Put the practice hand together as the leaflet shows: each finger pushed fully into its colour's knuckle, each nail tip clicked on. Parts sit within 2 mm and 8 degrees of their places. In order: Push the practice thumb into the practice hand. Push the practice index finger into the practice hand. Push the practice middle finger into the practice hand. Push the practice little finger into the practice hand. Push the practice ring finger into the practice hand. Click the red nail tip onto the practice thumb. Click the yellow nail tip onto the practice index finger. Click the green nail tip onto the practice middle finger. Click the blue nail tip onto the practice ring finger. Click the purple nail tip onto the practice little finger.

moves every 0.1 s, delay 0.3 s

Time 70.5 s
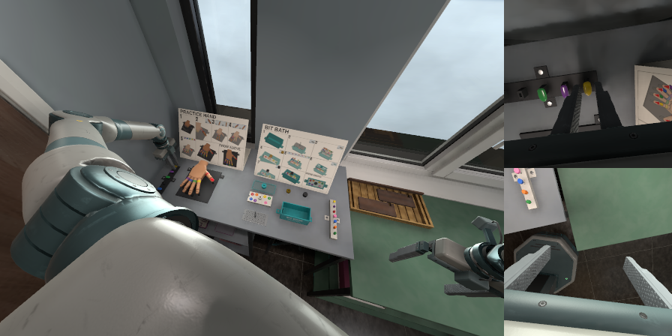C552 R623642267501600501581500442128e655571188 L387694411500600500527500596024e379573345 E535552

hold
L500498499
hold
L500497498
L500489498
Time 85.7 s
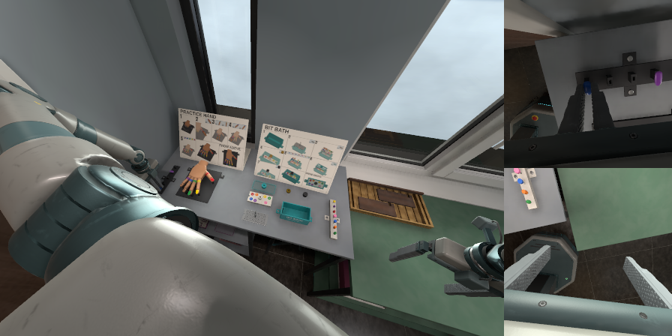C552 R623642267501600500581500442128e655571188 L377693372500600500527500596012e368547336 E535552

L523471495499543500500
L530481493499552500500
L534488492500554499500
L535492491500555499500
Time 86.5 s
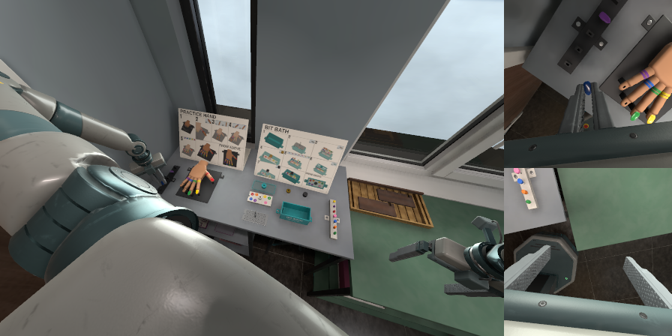C552 R623642267501600500581500442128e655571188 L391676369500600500593500536012e366536333 E535552

L535494492500534500500
L529495493500520500500
L522497495500509500500
L513498496
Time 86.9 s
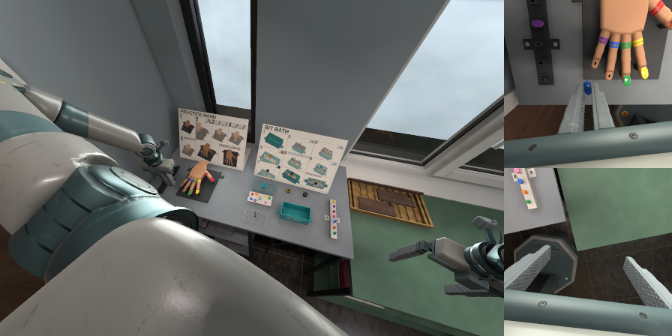C552 R623642267501600501581500442128e655571188 L404674367500600500597500475012e367538335 E535552

hold
L502499498
hold
hold
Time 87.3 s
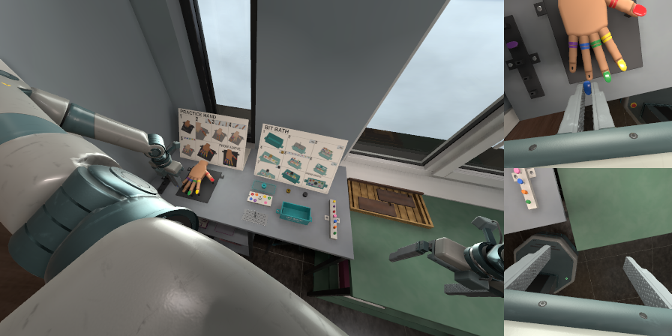C552 R623642267501600501581500442128e655571188 L411673365500600500593500463012e367539335 E535552

L500507499
L500516499500499500500
L500522498
L500522499
L500519498
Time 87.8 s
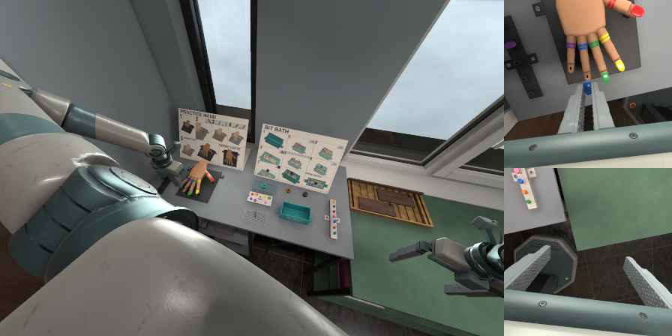C552 R623642267501600501581500442128e655571188 L412675365500600500593500464012e368542336 E535552

L500517499
L500513499
L500510499
L500506499
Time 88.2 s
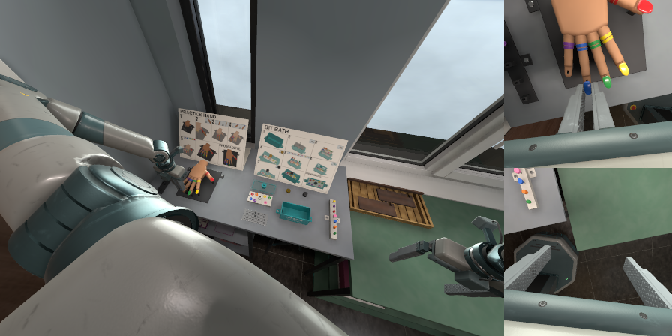C552 R623642267501600501581500442128e655571188 L412682365500600500593500464012e368547337 E535552

L500505499
L500506499
L500507499
L500507499
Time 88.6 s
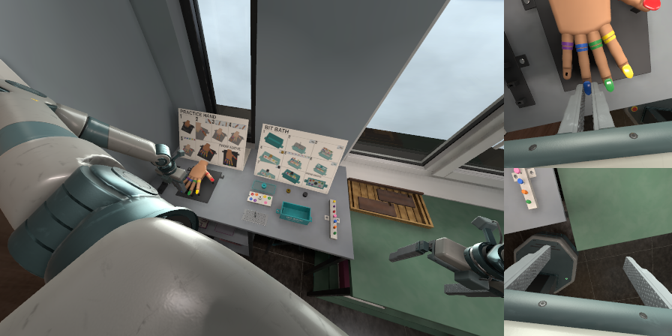C552 R623642267501600501581500442128e655571188 L412686365500600500593500464012e369550338 E535552

L500508499
hold
hold
hold
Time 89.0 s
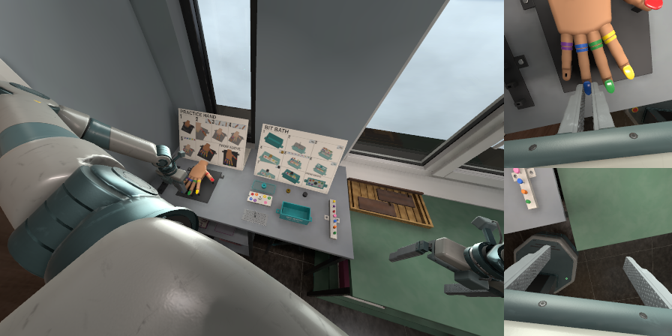C552 R623642267501600501581500442128e655572189 L412688365500600500593500464012e369551339 E535552

hold
L499502499
L500498499
hold
L500498499500500500510
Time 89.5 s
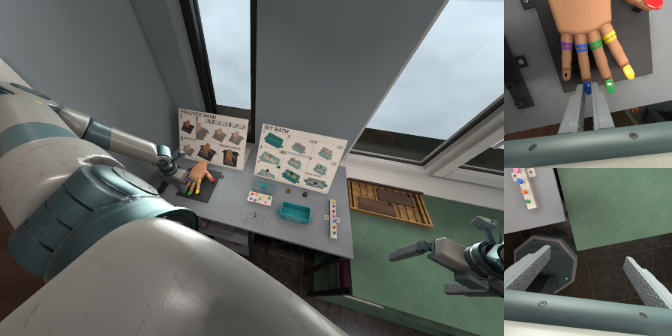C552 R623642268501600501581500442128e655572189 L411688366500600500593500464012e369552339 E535552

L500498499500500500505
hold
hold
hold
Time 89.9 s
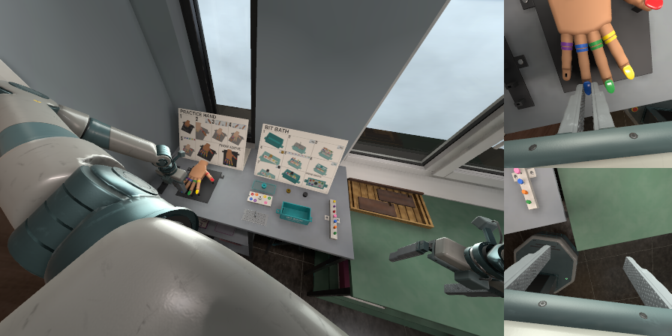C552 R623642267501600500581500442128e655571188 L412687365500600500593500464012e369551338 E535552

hold
L500497499
L499489500
L497480502
L490476512501495500500
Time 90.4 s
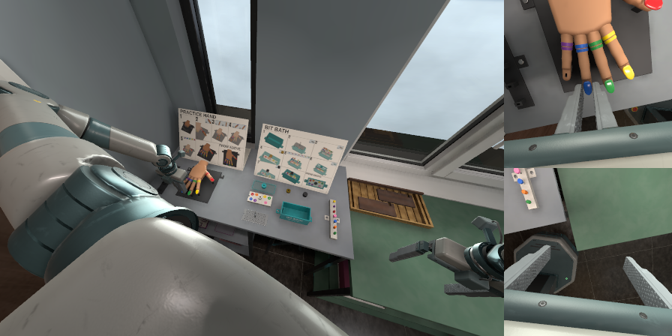C552 R623642267501600501581500442128e655571188 L412687365500600499593500464017e369551338 E535552

L482477522500486500505
L476485531500471500500
L474493533500458500500
L474498533500449500500
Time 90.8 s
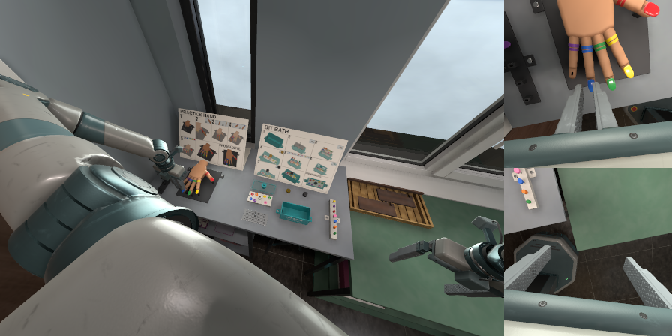C552 R623642267501600501581500442128e655571189 L409680369500600500595500470022e368545337 E535552

L474499533500446500500
L474499533501445500500
L475499533501445501500
L475499533501445501500
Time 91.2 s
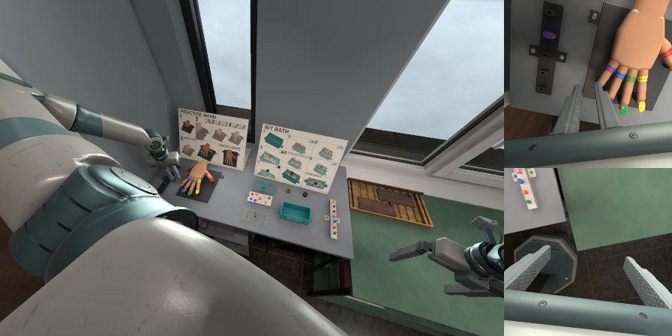C552 R623642267501600501581500442128e655571188 L401678380500600499598500519022e368544337 E535552

L475500532500446500500
L475509531501454500500
L478520528501464500500
L485531518501479501500
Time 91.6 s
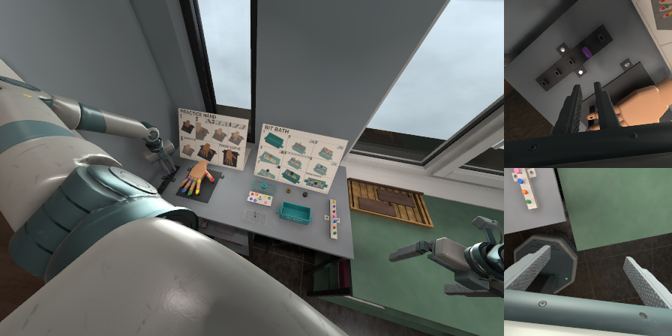C552 R623642267501600501581500442128e655571188 L390678393500600500557500582022e370549339 E535552

L493535508
L498531501
L500522499e508518505
L500511498e505509504
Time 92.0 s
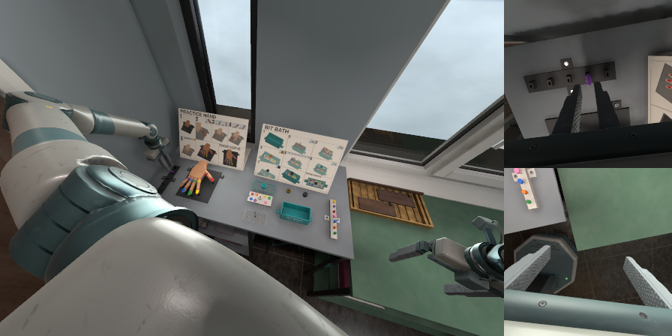C552 R623642267501600501581500442128e655571188 L385686401501600500528500596022e372558341 E535552

L500504499501500500500e503504503
hold
L500499499500500500500
hold
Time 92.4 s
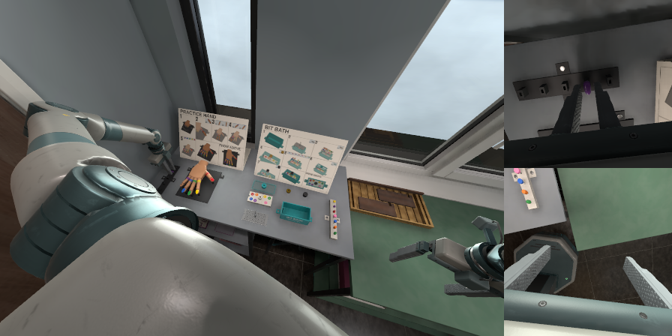C552 R623642267501600501581500442128e655571188 L385694401500600500527500596022e375565343 E535552

hold
L500499499500500500478
hold
hold
hold
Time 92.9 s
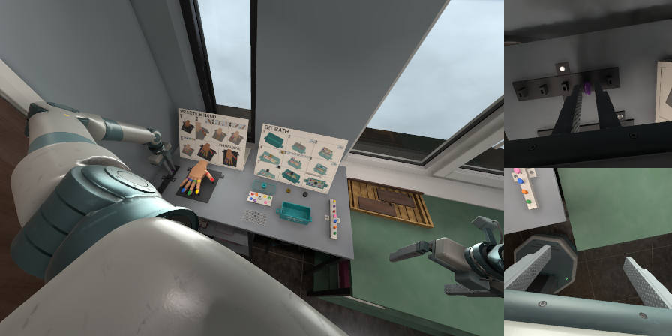C552 R623642267501600501581500442128e655571188 L385694401500600500527500596022e375565343 E535552

L500497498
L500488498
L500478498500502500500
L502466497500510500500
L505461494500522500500
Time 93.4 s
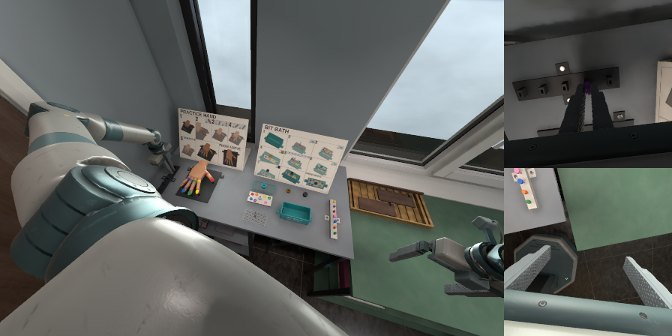C552 R623642267501600500581500442128e655571188 L384693401500600500527500596011e375565342 E535552

L510464488500537500500
L514472481500549500500
L517482476499555499500
L519489473499558499500
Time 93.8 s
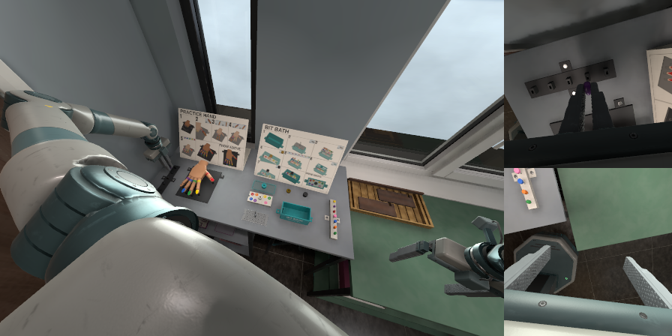C552 R623642267501600500581500442128e655571188 L385683400500600500543500590011e372557341 E535552

L521493472499558500500
L521494471500558500500
L521494472500558500500
L521494471500557500500
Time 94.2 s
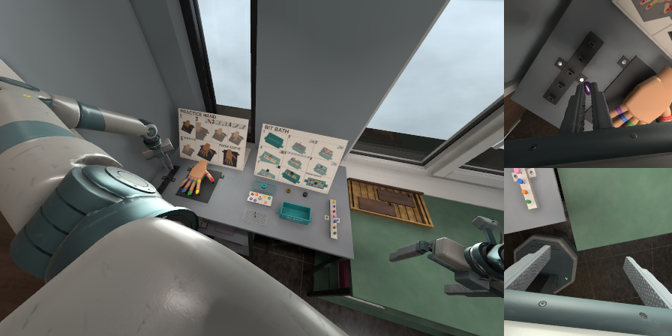C552 R623642267501600500581500442128e655571188 L392677391500600500594500535011e369547338 E535552

L522494470499552500500
L523494470499542500500
L519494475499527499500
L514495481
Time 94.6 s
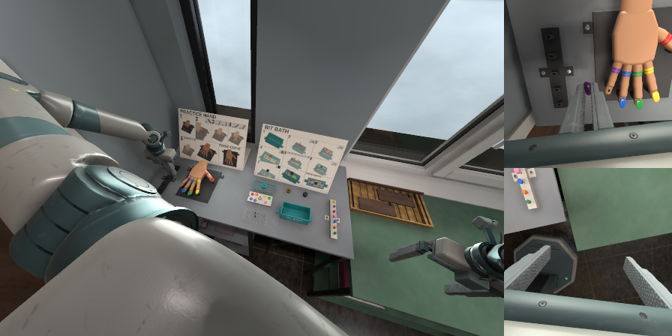C552 R623642267501600500581500442128e655571188 L399675382500600501596501473011e368543336 E535552

L508497488
L505499493
L502499496
hold
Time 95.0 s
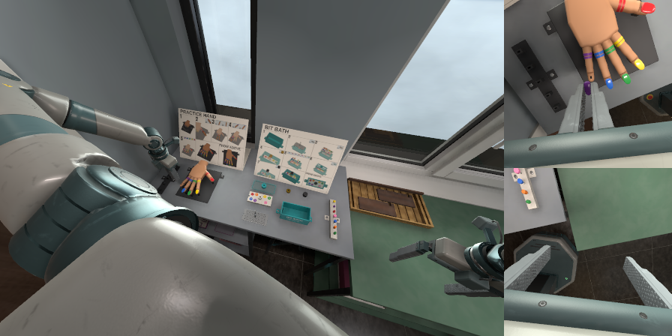C552 R623642267501600501581500442128e655571188 L405673374500600500583500444011e367540336 E535552

hold
hold
L500508499
L500516499
L500522499
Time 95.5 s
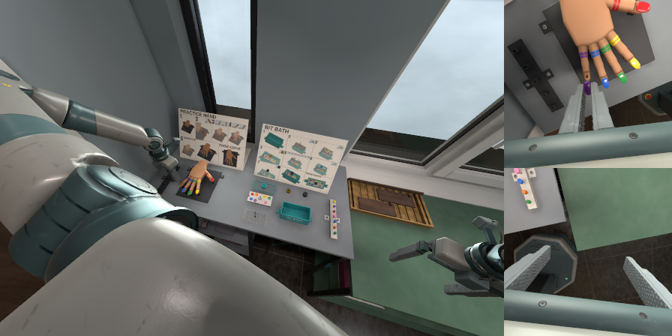C552 R623642267501600501581500442128e655571188 L406673373500600499583499445011e367540335 E535552

L499521500
L500520499
L499517499501499501500
L500513498
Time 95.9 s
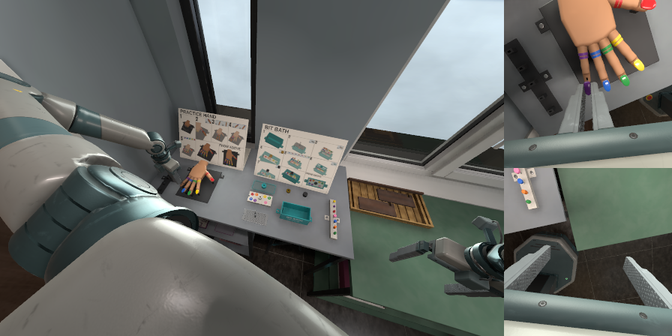C552 R623642267501600501581500442128e655571188 L406680373501600499583499445011e368545337 E535552

L500509498
L500507499
L500506499
L500505499
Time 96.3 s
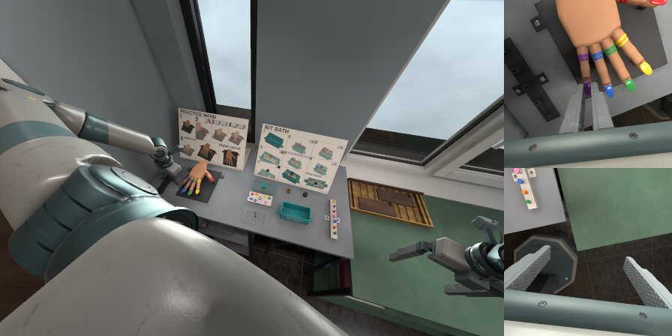C552 R623642267501600501581500442128e655571188 L406686373500600500584500445011e369550338 E535552

L500506499
L500507499
L500508499
hold
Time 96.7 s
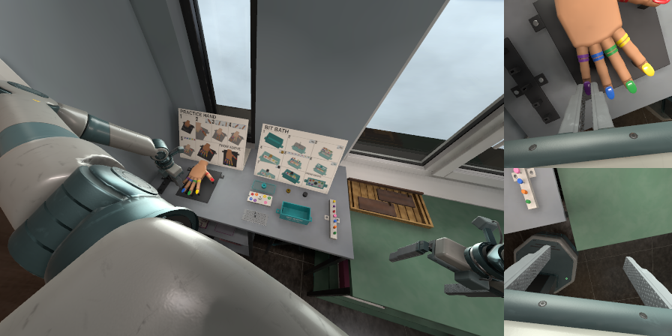C552 R623642267501600501581500442128e655571189 L406687374500600500584500445011e369551339 E535552

hold
hold
L500502499
L500498499
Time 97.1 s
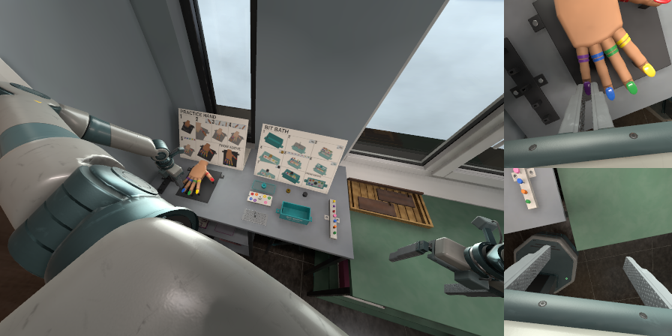C552 R623642268501600501581500442128e655572189 L406688374500600501584501445011e369552339 E535552

L500497499
L500497499500501499510
L500497499500501499504
L500496498
L500489499
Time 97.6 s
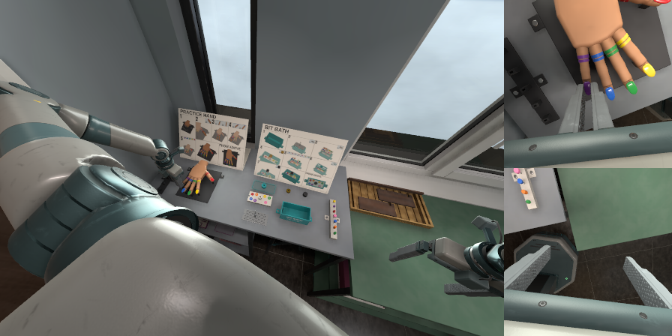C552 R623642267501600500581500442128e655571188 L406687373500600500584500445012e369551338 E535552

L501479499
L504466496
L509458491
L519454484e493472488
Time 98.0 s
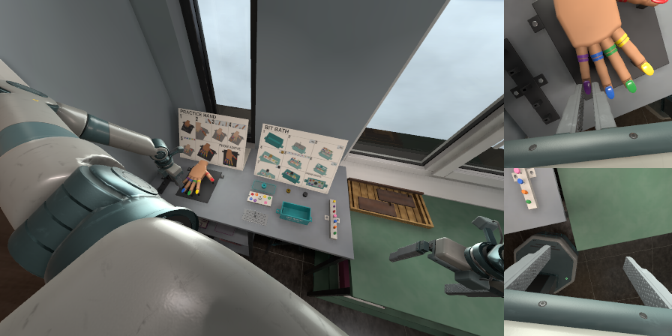C552 R623642267501600501581500442128e655571188 L406686373500600500583499445015e369550338 E535552

L527455477500500500540
L531460475500500500540
L528467475500500500540
L523476480500500500540
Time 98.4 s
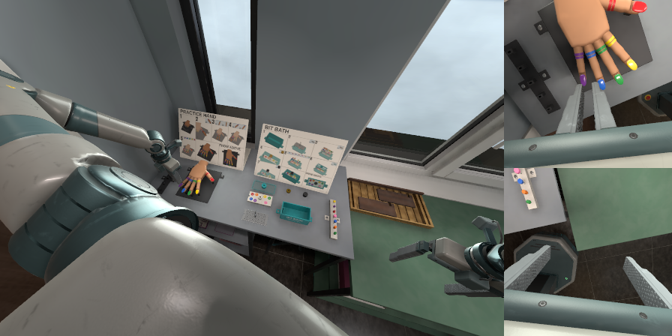C552 R623642267501600500581500442128e655571188 L409673371500600500583500445015e367540335 E535552

L518483485499500500540
L511490491499500500534
hold
hold
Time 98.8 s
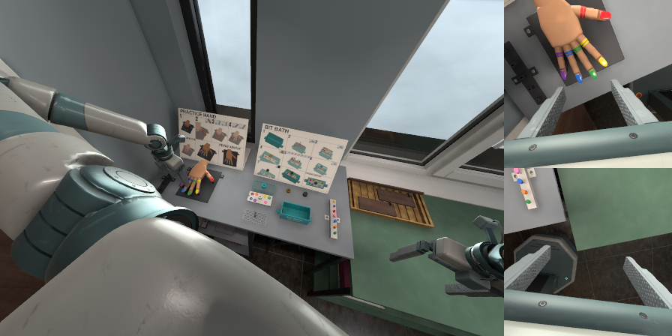C552 R623641267501600501581500442128e655571189 L419660363500600501583501445094e366533332 E535552

hold
hold
hold
hold
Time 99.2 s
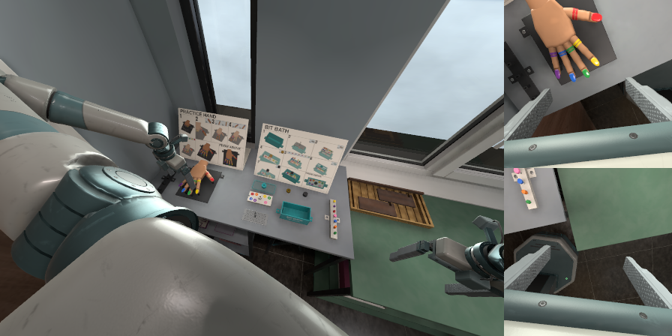C552 R623641267501600501581500442128e655571188 L422658361500600500583500445128e366533332 E535552

hold
hold
hold
hold
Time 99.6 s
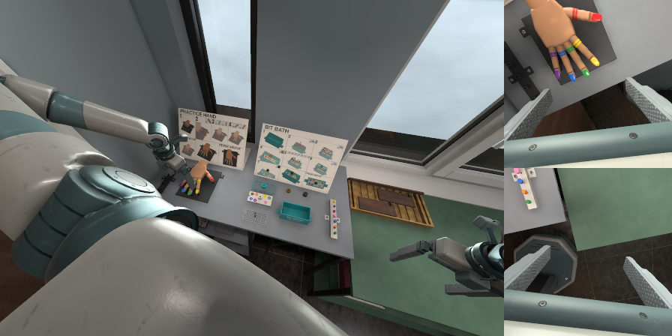C552 R623641267501600501581500442128e655571188 L422658361500600500583500445128e366533332 E535552

hold
hold
hold
hold
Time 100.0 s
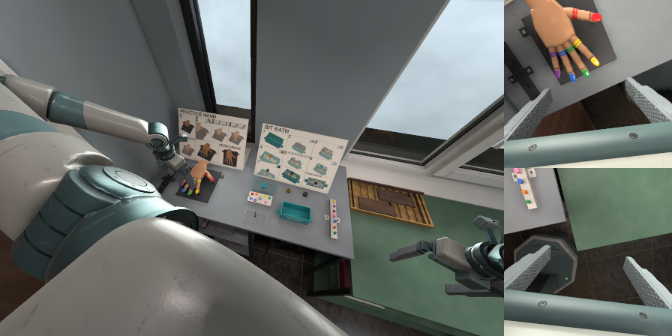C552 R623641267501600501581500442128e655571188 L422658361500600500583500445128e366533332 E535552

done
